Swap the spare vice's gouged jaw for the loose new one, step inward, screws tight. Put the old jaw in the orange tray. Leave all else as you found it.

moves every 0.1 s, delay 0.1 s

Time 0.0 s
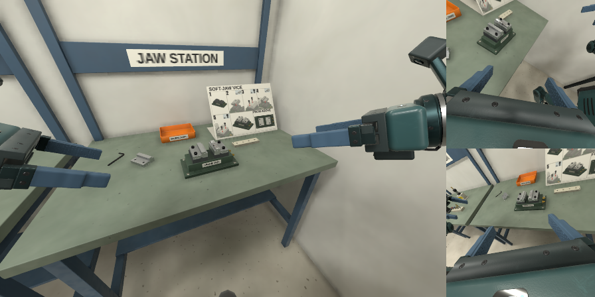C532 R540533313435544561573514567110e617572274 L446543303564559550567491426110e374572255 E501531

hold
R500498500 L500498500
R500493500e500493500 L500493500e500493500
R500487500e500487499 L500487500e501487500
R500481500e500481499 L500481500e500481500
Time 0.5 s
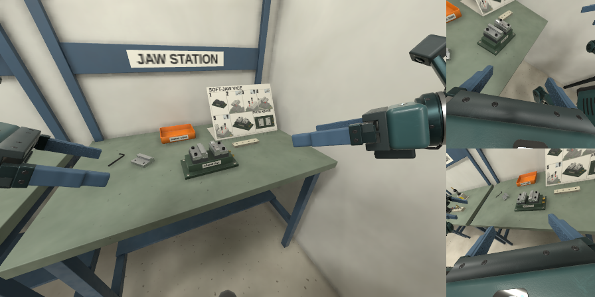C532 R540533313435545561573514567110e617572274 L446542303564559550567491426110e374573255 E501531

R500476500e500476502 L500476500e498475500
R500474500e500474504 L500474500e497472500
R500479500e500479502 L500479500e499478500
R500481500e500481500 L500481500e500481500
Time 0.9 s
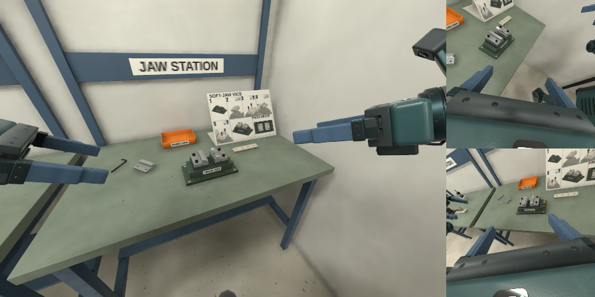C531 R540531313435545561573514567110e617570275 L446541303563559550567491426110e373570255 E501531

R500481500e500481500 L500481500e500481500
R500482500e500483499 L500483500e501483500
R500483500e500483499 L500483500e501484500
R500481500e500481500 L500480500e501481500
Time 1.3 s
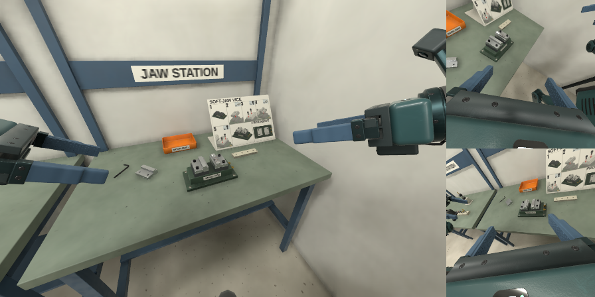C532 R540532313435545561573514567110e617571275 L446541303564559550567491426110e373571255 E501531

R500479500e500479501 L500479500e500479500
R500479500e500479500 L500480500e500480500
R500481500e500481499 L500481500e501481500
R500479500e500479500 L500479500e500479500
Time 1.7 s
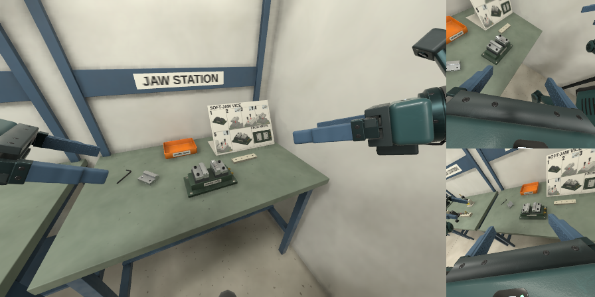C532 R540532313435545561573514567110e617570275 L446541303564559550567491426110e373570255 E501531

R500479500e500480500 L500479500e500480500
R500484500e500484497 L500484500e502485500
R500491500e500490496 L500491500e503493500
hold
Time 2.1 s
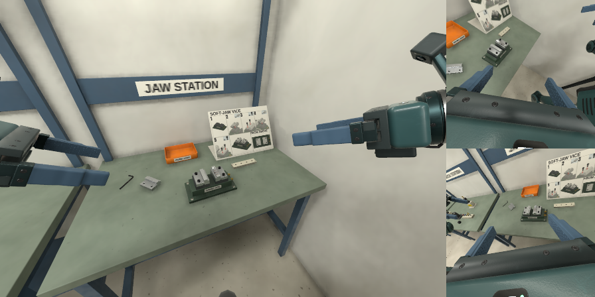C531 R540533313435544561573514567110e617572274 L446543303564559550567491426110e374572255 E501531

hold
hold
hold
hold
B502499501
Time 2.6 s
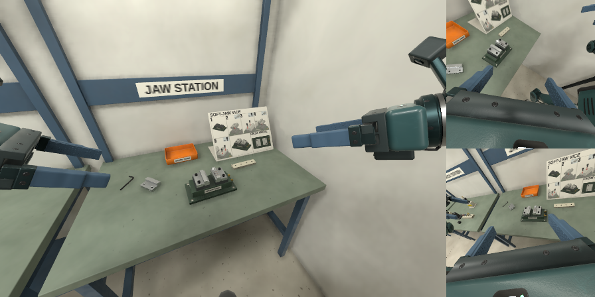C532 R540533313435544562573514567110e617572274 L446543303564559550567491426110e374573255 E501531

B510497503
B522495508
B535492512
B545489516
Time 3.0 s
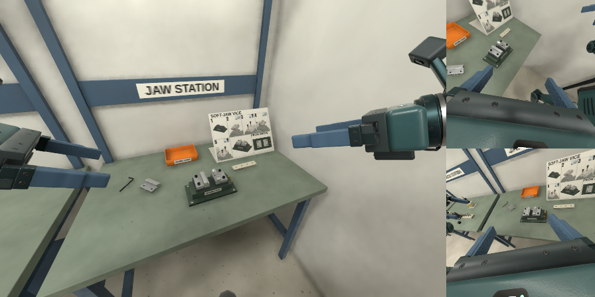C531 R540533313435544562573514567110e617572277 L446543303563559550567491426110e375573257 E501531

B553486519
B559485521
B562485522
B560486521
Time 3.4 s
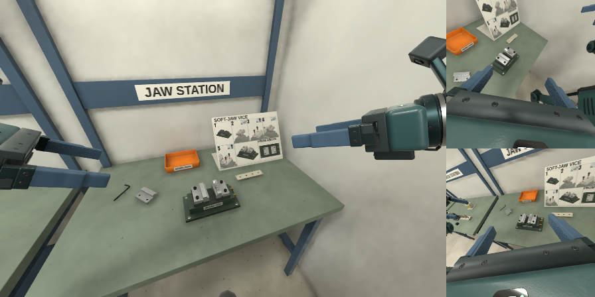C531 R540533313435544562573514567110e617572278 L446543303563559550567491426110e375573258 E501531

B556487520
B549488517
B539490514
B528493510
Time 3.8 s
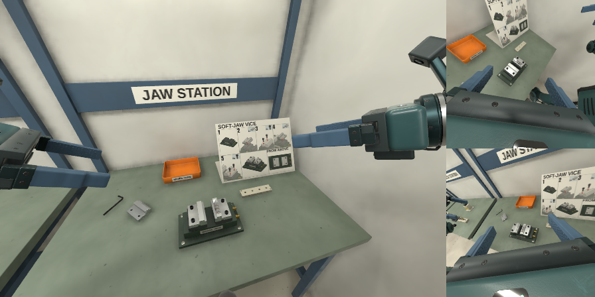C532 R540533313435545561573514567110e617572273 L446543303564559550567491426110e374572255 E501531

L500499498 B515496506
hold
hold
hold
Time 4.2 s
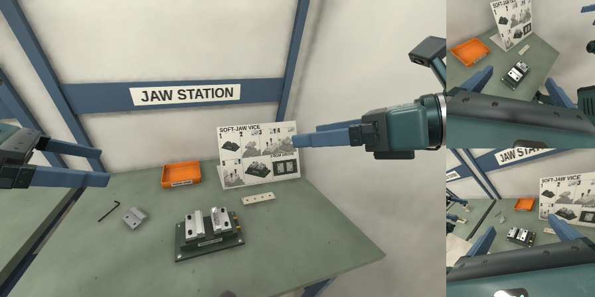C532 R540533313435545561573514567110e617572273 L446543303564559550567490426110e374572255 E501531

hold
hold
hold
hold
